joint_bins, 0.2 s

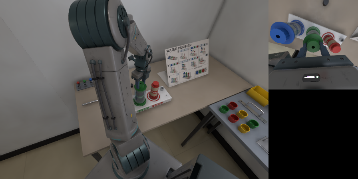R joints 22 18 -44 122 18 46 108, 259 -345 1061, 0 0 -100, -9 -100 0, 44. Torso joints 601. Base. Head -52 49. Camera -29 88 1610, 40 -52 -75, -79 -61 0

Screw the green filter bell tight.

113 135 109 127 141 133 202 94 128 128 128 128 128 128
